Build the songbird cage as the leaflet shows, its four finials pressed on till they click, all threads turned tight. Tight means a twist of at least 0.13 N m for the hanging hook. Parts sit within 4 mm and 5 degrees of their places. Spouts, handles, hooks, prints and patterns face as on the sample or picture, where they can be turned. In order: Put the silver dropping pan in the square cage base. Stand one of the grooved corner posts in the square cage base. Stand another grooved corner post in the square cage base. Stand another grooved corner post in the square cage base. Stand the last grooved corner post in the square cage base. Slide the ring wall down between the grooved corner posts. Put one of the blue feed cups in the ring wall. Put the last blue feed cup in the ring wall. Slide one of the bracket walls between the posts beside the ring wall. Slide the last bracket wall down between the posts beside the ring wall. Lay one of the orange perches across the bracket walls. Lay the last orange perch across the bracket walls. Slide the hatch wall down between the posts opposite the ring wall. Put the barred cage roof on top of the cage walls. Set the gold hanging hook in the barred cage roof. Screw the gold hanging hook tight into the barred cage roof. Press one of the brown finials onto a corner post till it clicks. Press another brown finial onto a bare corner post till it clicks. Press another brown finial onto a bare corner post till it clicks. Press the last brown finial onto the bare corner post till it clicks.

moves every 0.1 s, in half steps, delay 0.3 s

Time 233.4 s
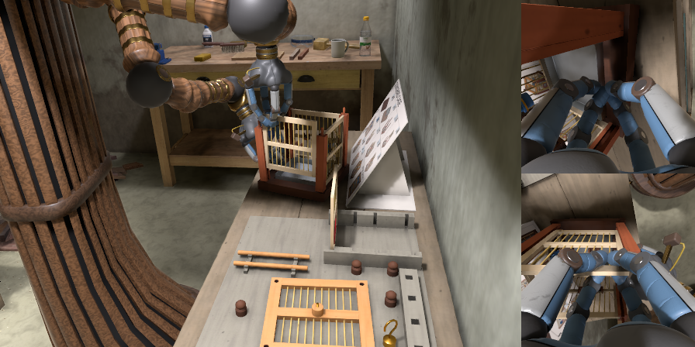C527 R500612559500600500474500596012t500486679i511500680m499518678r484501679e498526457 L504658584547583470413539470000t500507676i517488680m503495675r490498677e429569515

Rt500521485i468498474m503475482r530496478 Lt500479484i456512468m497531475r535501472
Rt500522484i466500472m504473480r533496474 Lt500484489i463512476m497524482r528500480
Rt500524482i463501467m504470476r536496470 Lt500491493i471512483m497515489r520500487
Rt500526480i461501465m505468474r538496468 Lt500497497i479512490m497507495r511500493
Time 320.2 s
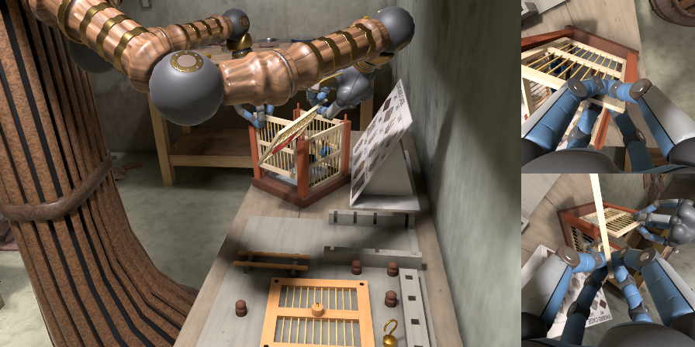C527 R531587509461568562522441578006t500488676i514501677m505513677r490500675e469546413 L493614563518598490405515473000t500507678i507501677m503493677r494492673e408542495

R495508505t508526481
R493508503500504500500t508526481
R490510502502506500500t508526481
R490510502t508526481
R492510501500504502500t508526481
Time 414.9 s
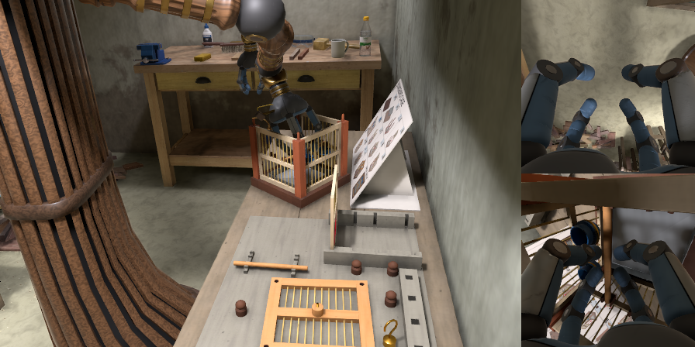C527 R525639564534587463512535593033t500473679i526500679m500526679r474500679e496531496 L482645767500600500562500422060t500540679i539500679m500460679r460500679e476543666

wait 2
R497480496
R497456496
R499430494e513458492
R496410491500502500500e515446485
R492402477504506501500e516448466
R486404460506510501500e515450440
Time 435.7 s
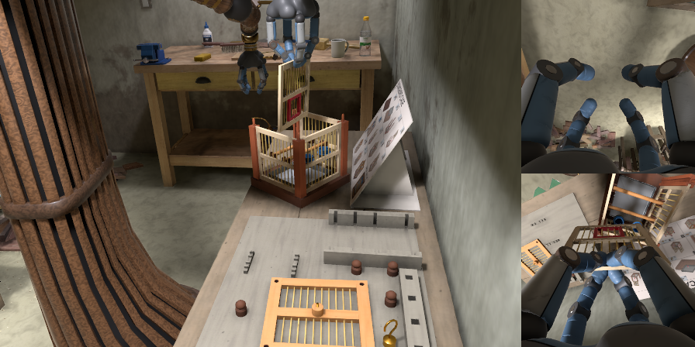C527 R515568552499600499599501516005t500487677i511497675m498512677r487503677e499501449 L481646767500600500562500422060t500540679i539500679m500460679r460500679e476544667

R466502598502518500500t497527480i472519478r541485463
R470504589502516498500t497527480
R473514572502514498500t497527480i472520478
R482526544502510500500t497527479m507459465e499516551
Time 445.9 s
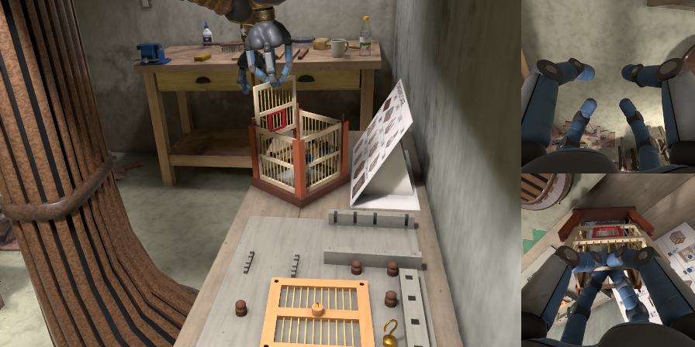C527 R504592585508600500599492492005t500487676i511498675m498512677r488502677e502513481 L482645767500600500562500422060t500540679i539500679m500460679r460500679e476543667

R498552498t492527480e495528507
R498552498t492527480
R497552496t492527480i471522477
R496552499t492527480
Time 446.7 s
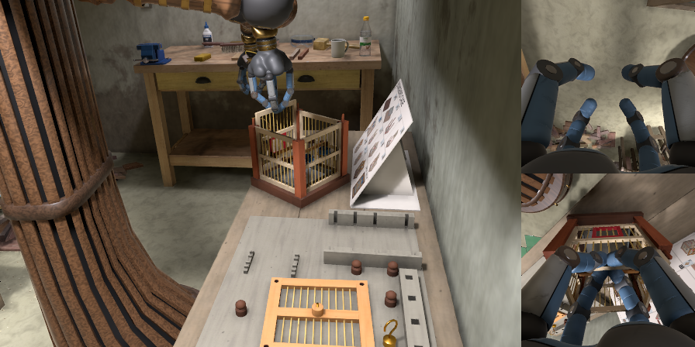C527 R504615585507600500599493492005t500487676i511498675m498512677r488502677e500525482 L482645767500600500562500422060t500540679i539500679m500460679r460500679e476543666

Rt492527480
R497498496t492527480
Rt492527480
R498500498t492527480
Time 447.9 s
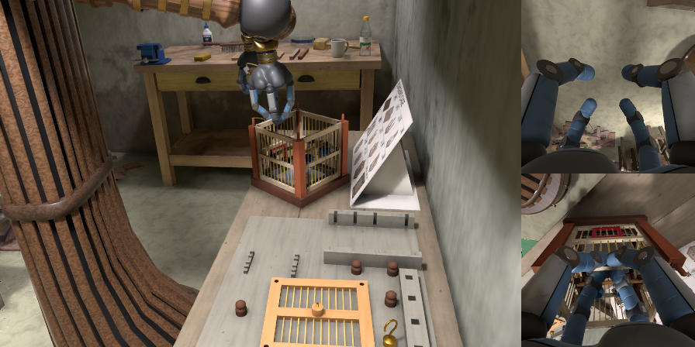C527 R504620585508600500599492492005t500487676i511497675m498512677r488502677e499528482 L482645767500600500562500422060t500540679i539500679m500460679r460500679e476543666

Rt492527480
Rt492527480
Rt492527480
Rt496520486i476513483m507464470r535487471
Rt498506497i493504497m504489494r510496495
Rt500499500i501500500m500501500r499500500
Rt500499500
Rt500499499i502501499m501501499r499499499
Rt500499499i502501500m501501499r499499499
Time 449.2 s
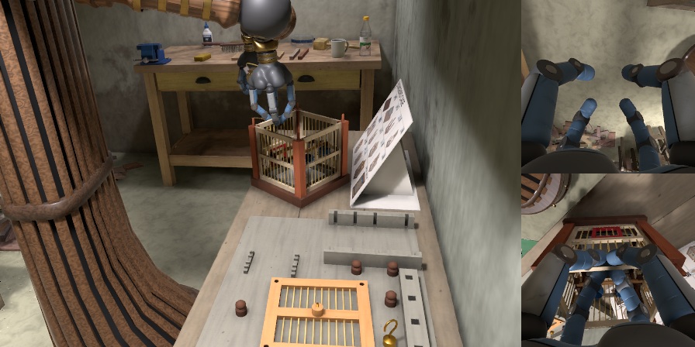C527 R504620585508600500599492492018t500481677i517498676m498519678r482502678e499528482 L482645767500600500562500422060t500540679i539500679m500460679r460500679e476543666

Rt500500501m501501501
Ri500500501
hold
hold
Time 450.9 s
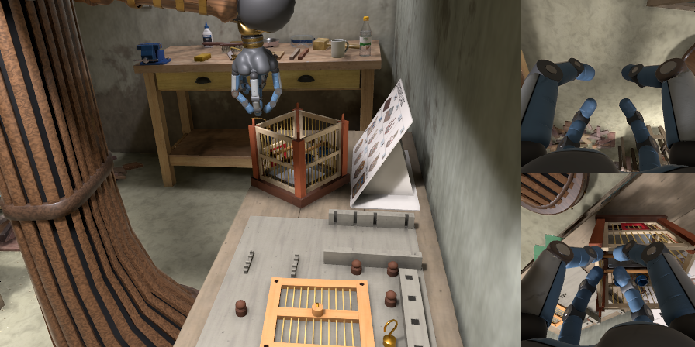C527 R489607570501600500600499494028t500477679i524500679m500524679r476500679e499524467 L482645767500600500562500422060t500540679i539500679m500460679r460500679e476543667

R498516498
hold
hold
hold
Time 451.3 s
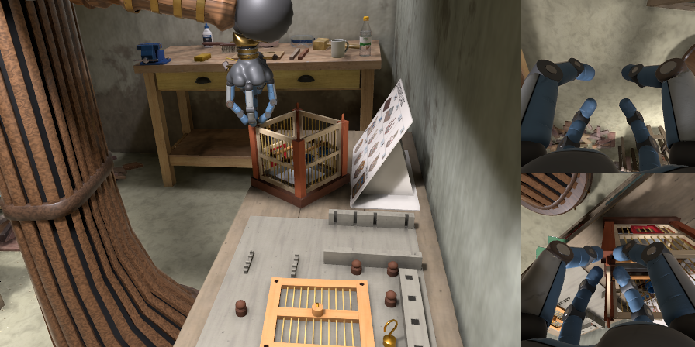C527 R487614569500600500600500494028t500477679i524500679m500524679r476500679e499528467 L482645767500600500562500422060t500540679i539500679m500460679r460500679e476543667

R498500498t500503500i497500500m500497500r503500500
Rt500505500i495500500m500495500r504500500
R496500501t500505500i495500500m500495500r505500500
Rt500505500i494500500m500495500r505500500
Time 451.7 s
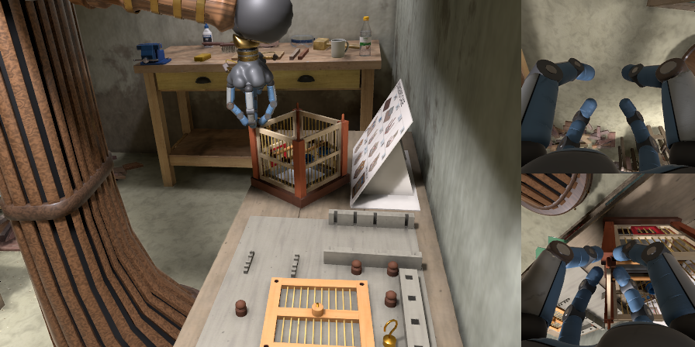C527 R487614569500600500600500494026t500477679i523500679m500524679r476500679e499528467 L482645767500600500562500422060t500540679i539500679m500460679r460500679e476543667

R498498498502500500500t500505500i494500500m500495500r505500500
Rt500505500i494500500m500499500r505500500
R497500496t500505500i499500499m500500499r500500499
Rt500505500
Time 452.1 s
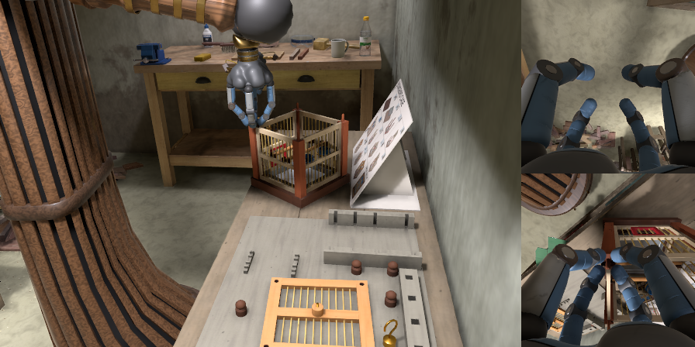C527 R487615569500600500600500494016t500483679i518500680m500519679r481500679e499528467 L482645767500600500562500422060t500540679i539500679m500460679r460500679e476543667

R498504498t500503500
R500504500t500510493i478500488m500482490r519500490
R502506500t500520485i462500475m500467478r535500478
Rt500527478i454500463m500460468r542500468
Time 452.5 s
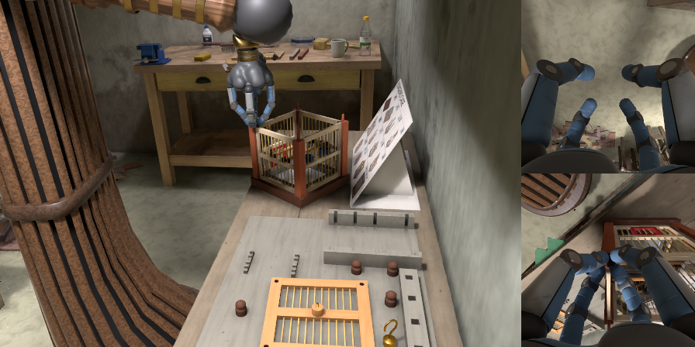C527 R487615569500600501600500494008t500490679i518500680m500519679r481500678e498528466 L482645767500600500562500422060t500540679i539500679m500460679r460500679e476543667

R502502498t500525480m498464471r540502467
Rt500521483r536505470
R502498498i459499465
R501496496t500496505i498499502m501505506r499504504
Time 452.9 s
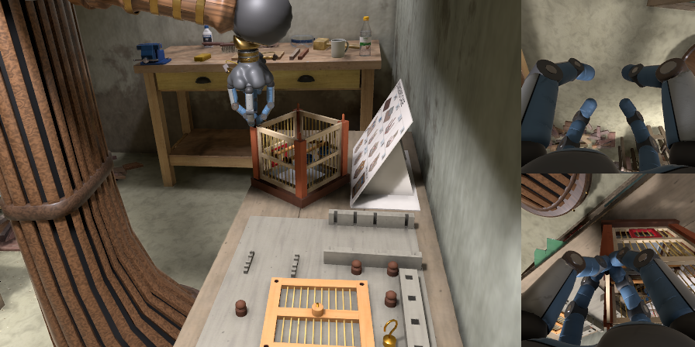C527 R487615570500600501600500494000t500496674i512501677m500507673r490495675e498529467 L482645767500600500562500422060t500540679i539500679m500460679r460500679e476543667

R499496496
R499498496t500499503i495499500m501502504r502505502
Rt500501501i492499498m500497501r506505500
R498498498m500495500r507505499
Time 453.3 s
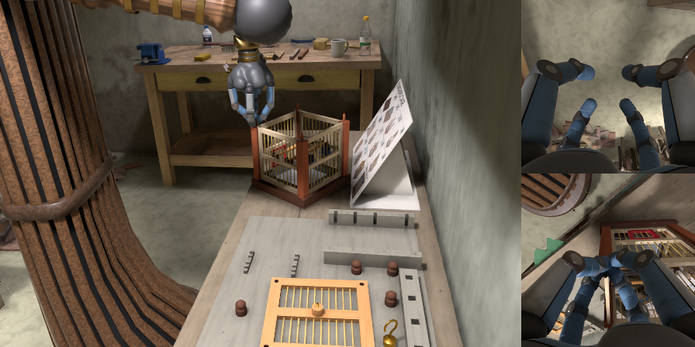C527 R488614570500600501600500494000t500494678i514501681m500511678r486495679e499528467 L482645767500600500562500422060t500540679i539500679m500460679r460500679e476543667

R498500498m500494500r507506499
Rt500510494i478500487m501483490r519506489
Rt500519487i464500476m501471479r531506478
Rt500528479i454500463m501461466r542506465
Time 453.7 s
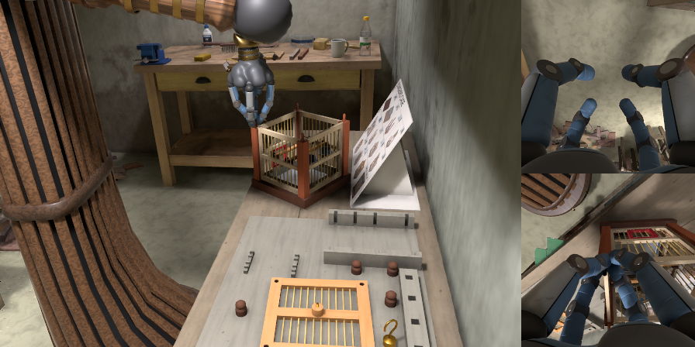C527 R488614570500600500600500494000t500493679i514500682m500511680r486495681e499528467 L482645767500600500562500422060t500540679i539500679m500460679r460500679e476543667

Rt500529476i452500458m501458462r545505461
R498488498t500523482i460500468m502465471r537505470
R494470501t500517487i468499476m502473479r529504478
R494466501500492500500t500511492i477499484m503482487r520504486
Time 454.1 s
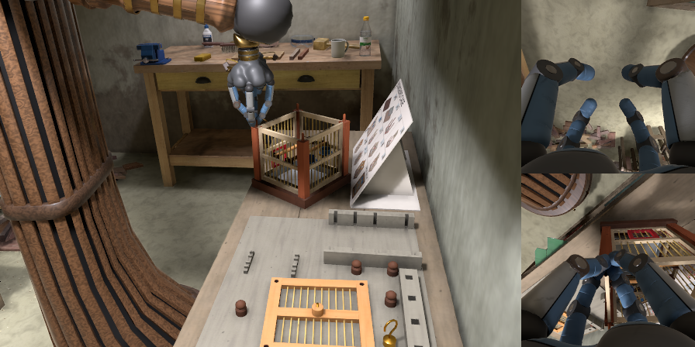C527 R488614570500600500600500494000t500496678i511502681m498508679r488497680e499528467 L482645767500600500562500422060t500540679i539500679m500460679r460500679e476543667

R494474499500480500500t500505496i486500491m503491493r511504493
R493484495500472500500t500500499i494500496m502499498r503505498e505480503
R495488493500466500500t500500499e504480501
R496490491500464500500i493500497m502498499e504482499
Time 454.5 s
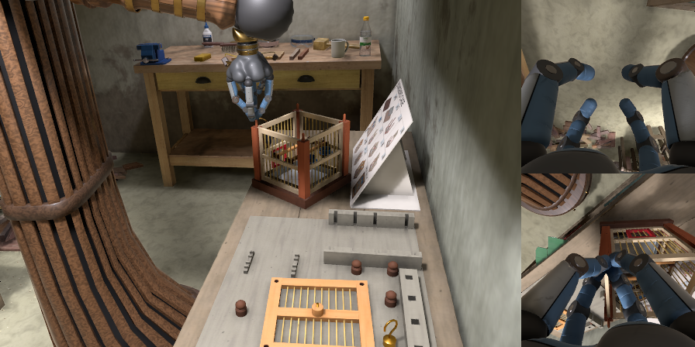C527 R487609570500600500600500499000t500495677i511503680m498509678r487498679e499525467 L482645767500600500562500422060t500540679i539500679m500460679r460500679e476543667

R496490491500466500500
R497490493500466500500
R497490493500464500500
R497490493500464500500t500500499
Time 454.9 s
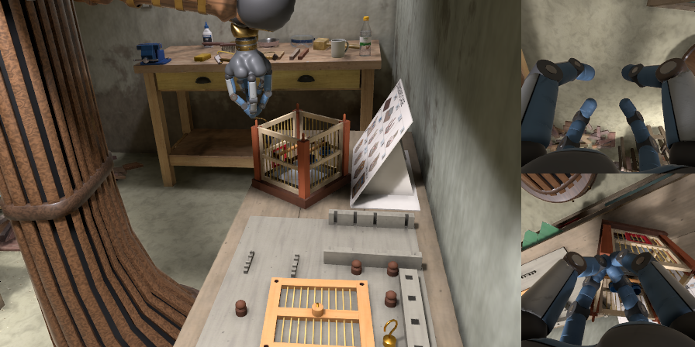C527 R486607569500600501597500524000t500494676i513503681m498511678r485500680e500521466 L482645767500600500562500422060t500540679i539500679m500460679r460500679e476544667

R497490493500464500500e502484502
R495490493500466500500e503482504
R496490491500468500500t500501500
R497492493500472500500t500495502i498501499m502501501r499502500
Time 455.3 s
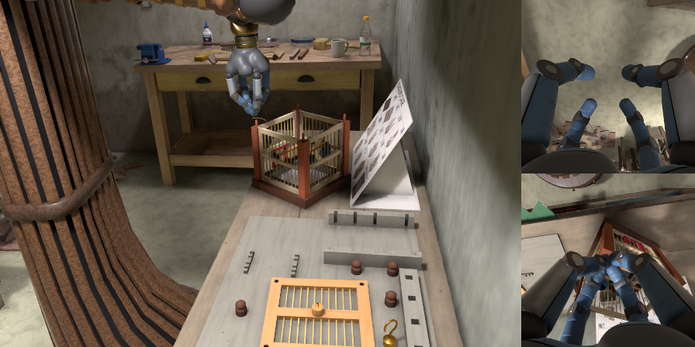C527 R486605568500600501587500549000t500494676i513503681m498511678r485500680e500518465 L482645767500600500562500422060t500540679i539500679m500460679r460500679e476543667

R497494494500480500500t500497501m502500501r501502500
R497496496500488500500t500498501m502499501
Rt500499501m501497500
Rt500500501r502501500
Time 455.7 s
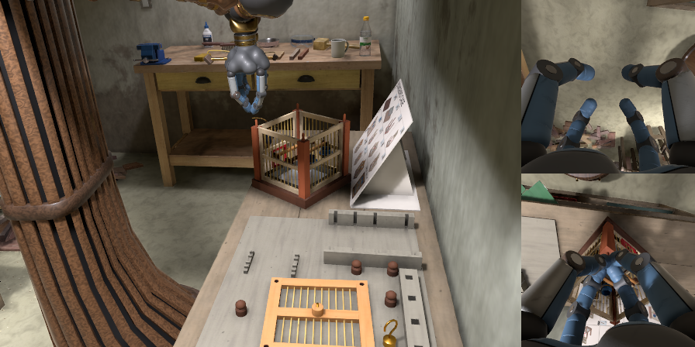C527 R486603567500600500574500568001t500492677i513503681m499512679r484501680e501516464 L482645767500600500562500422060t500540679i539500679m500460679r460500679e476543667

Rm501497499
R497498496t500498500i503501498m501502499r498501499
R501502482t500491500i508501499m501509499r492501499
R505508462500502500500t500486500i513501499m501514499r487501499
R511514437t500485500i514500500m501515500r486500500e492498445
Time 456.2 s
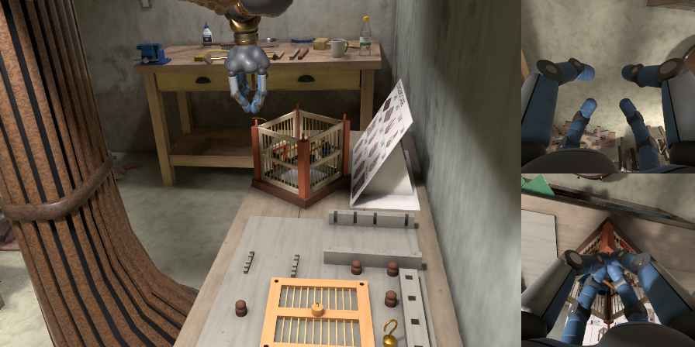C527 R486603567500600500571500570002t500490678i514503681m499512680r485502680e501515464 L482645767500600500562500422060t500540679i539500679m500460679r460500679e476543667

R517520415500502500500i509499499r491499500e486496425
R518524403500502500500t500496501i504498500m500505500r497499500e477506413
R520528399500502500500i501498500m500501500r500499500e472504407
R520530399500502500500r501499500
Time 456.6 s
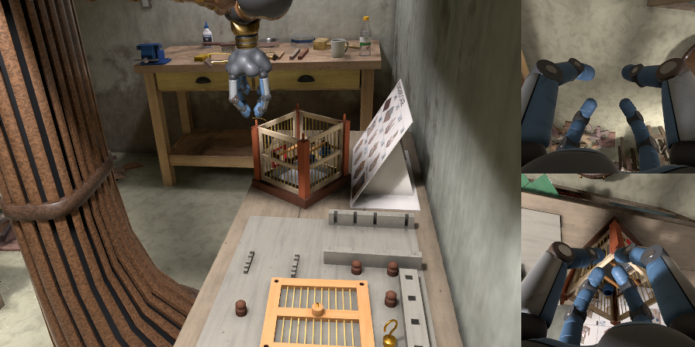C527 R489606554500600500572500569033t500474678i527503679m501527679r471502679e499515452 L482645767500600500562500422060t500540679i539500679m500460679r460500679e476543666

R520530399498504500500i499499500m500499500r501499500
R520528401r501499500e462500418
R520530401r501499500e459498420
R520530399500502498500e455496423
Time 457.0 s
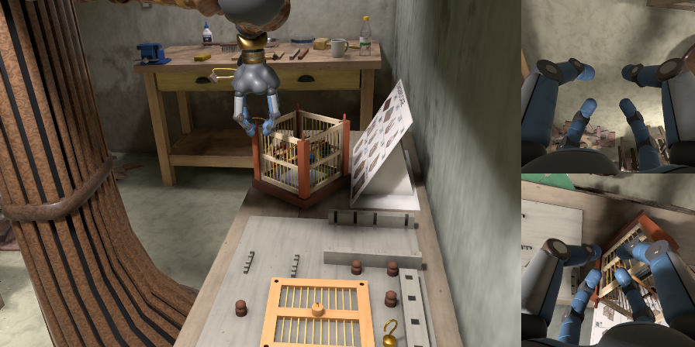C527 R493613532500600501574500568035t500473679i528501679m501528679r471501679e491517431 L482645767500600500562500422060t500540679i539500679m500460679r460500679e476543667

R520530399r501500500e454496429
R520528399500504500500t500501500i499499500m499499500r501500500e453494434
R520528399
R520528399498502500500
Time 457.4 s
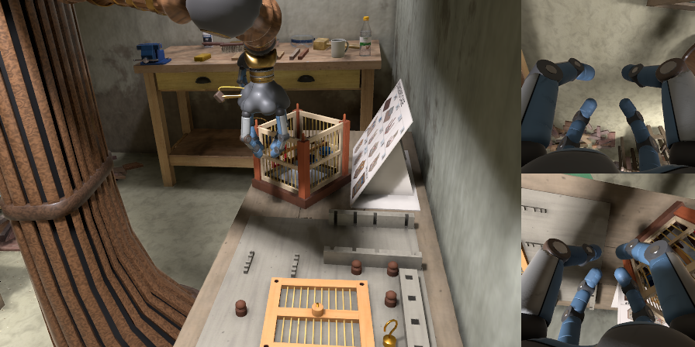C527 R498620511500600501574499567035t500473679i528501679m501527679r472500679e481516413 L482645767500600500562500422060t500540679i539500679m500460679r460500679e475543667

R520530399498502500500e454496450
R520530401e455494454
R520530401500504498500e450496452
R520530399e453494458
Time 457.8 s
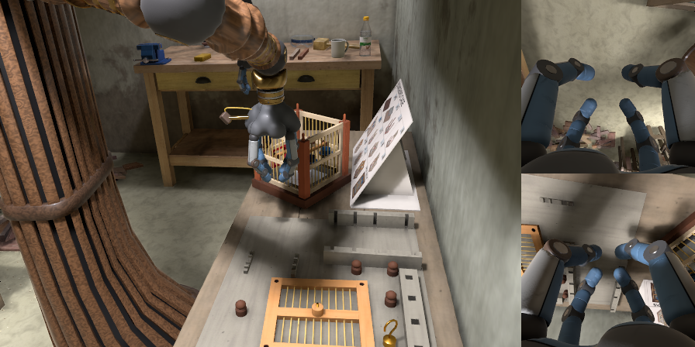C527 R503626489499600500576500565033t500474679i527500679m500527679r473500679e469515399 L482645767500600500562500422060t500540679i539500679m500460679r460500679e475543667

R520528399
R520528399500502500500
R522530398500504500500
R520530401e467500478
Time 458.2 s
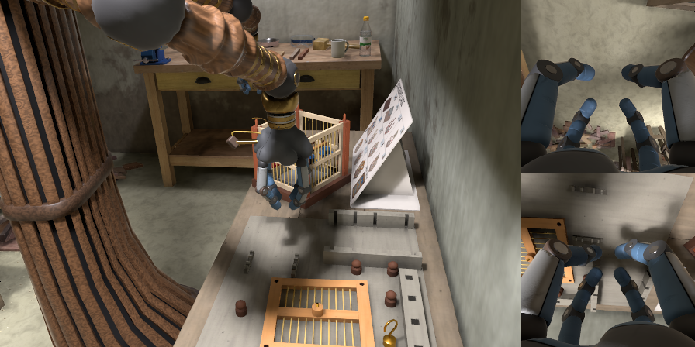C527 R508633467500600500577500564033t500474679i527500679m500527679r473500679e458513389 L482645767500600500562500422060t500540679i539500679m500460679r460500679e475544667

R520530401498502498500
R522528398498504498500
R520530401
R518528403e480510490
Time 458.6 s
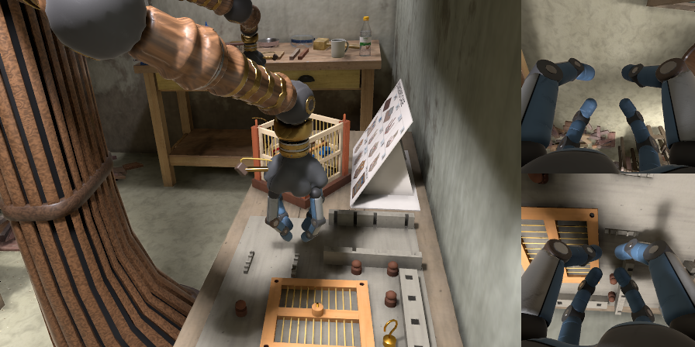C527 R512639448500600500578500563033t500474679i527500679m500527679r473500679e449514383 L482645767500600500562500422060t500540679i539500679m500460679r460500679e475543667

R516528412500502500500e487510494
R511530437
R504532467500502498500
R502522487
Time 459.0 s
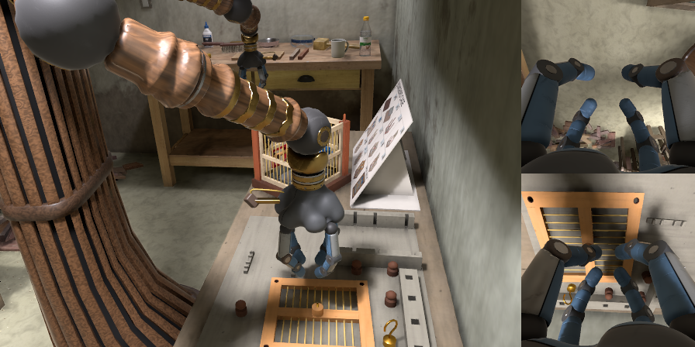C527 R517646424499600500579500561033t500474679i527500679m500527679r473500679e444516380 L482645767500600500562500422060t500540679i539500679m500460679r460500679e475544667

R499508496
R498500500
hold
hold
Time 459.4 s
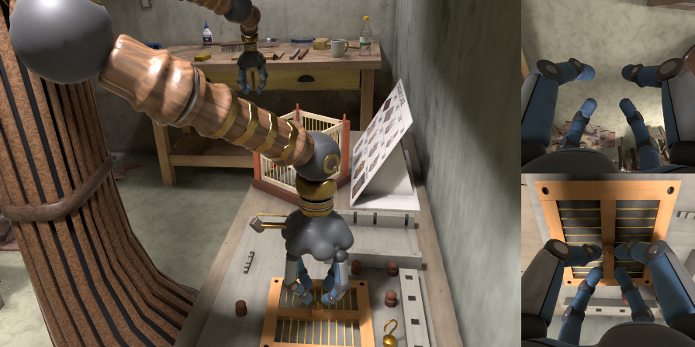C527 R518651420500600500580500560033t500474679i527500679m500527679r473500679e443520380 L482645767500600500562500422060t500540679i539500679m500460679r460500679e475543667

hold
hold
R498500500
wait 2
R498514498
R498528498
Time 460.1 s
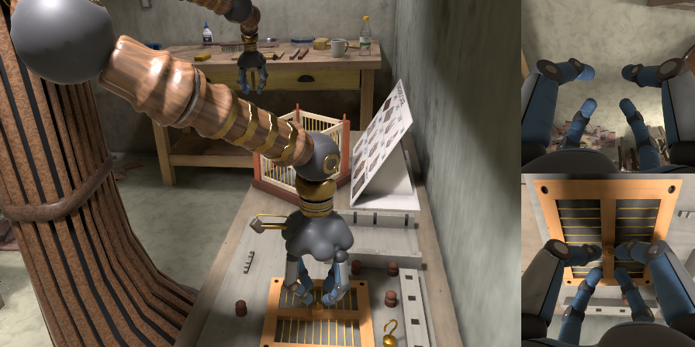C527 R518651420500600500580500560033t500474679i527500679m500527679r473500679e443520380 L482645767500600500562500422060t500540679i539500679m500460679r460500679e475543667

R498538498
R498538498e517526515
R498534498
R498524498
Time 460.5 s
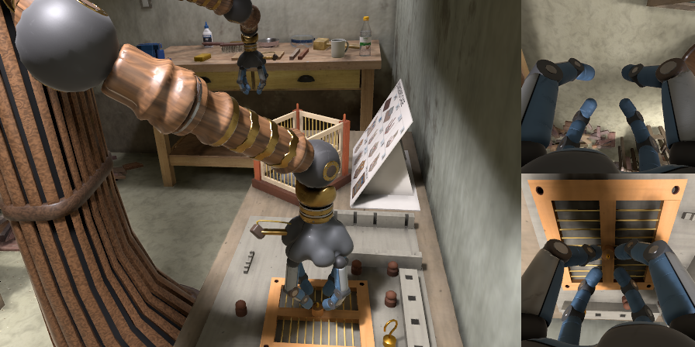C527 R518656420500600500580500560033t500474679i527500679m500527679r473500679e443524381 L482645767500600500562500422060t500540679i539500679m500460679r460500679e475543667

R498512498
hold
hold
Rt500503500i496500500m500497500r504500500
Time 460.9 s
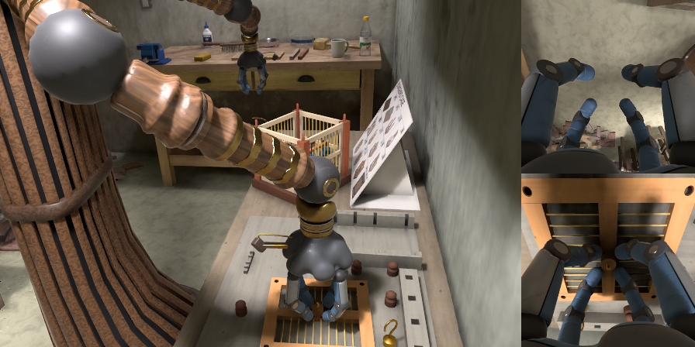C527 R518662420500600500580500560033t500474679i527500679m500527679r473500679e444527383 L482645767500600500562500422060t500540679i539500679m500460679r460500679e475544667

Rt500505500i494500500m500494500r506500500
Rt500505500i494500500r506500500
Rt500505500i498500499m500499499r501500499
Rt500503498i493499496m500493496r507500496
Rt500511493i482499490m499482490r518500490
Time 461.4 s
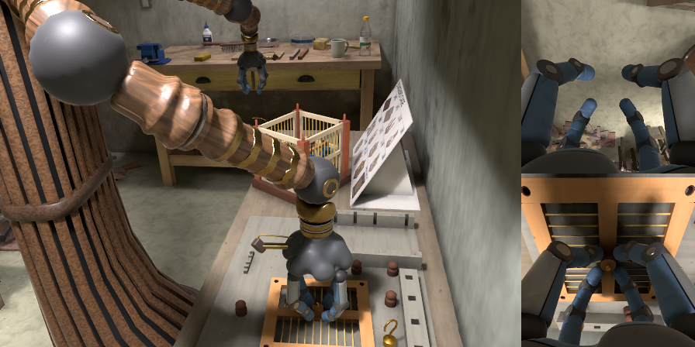C527 R518662420500600500580500560026t500478680i523501680m501524680r476500680e444527383 L482645767500600500562500422060t500540679i539500679m500460679r460500679e475544667

Rt500517489i472499483m499472484r528501484
Rt500520488i469498481m498470482r530503482
Ri472495482m496473483
R498498498r523507485
Ri475492484m497476485
